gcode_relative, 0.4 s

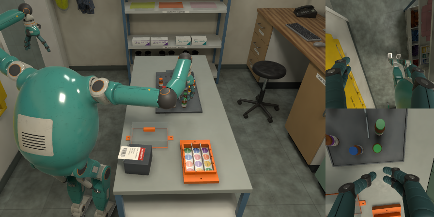R 296 -605 965, 2 -6 -100, 25 -97 7, 14, tips 0 -16 146, 12 15 147, -12 15 147. L 376 355 1126, 0 0 -100, 0 -100 0, 126, tips 0 75 145, 12 -74 147, -12 -74 147. Base. Camera -867 -758 1772, 77 19 -61, 24 -97 0

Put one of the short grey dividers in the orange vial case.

T1 G91 G1 X84.0 Y36.2 Z-1.2 A-0.4 B-0.3 C0.0 S13.5
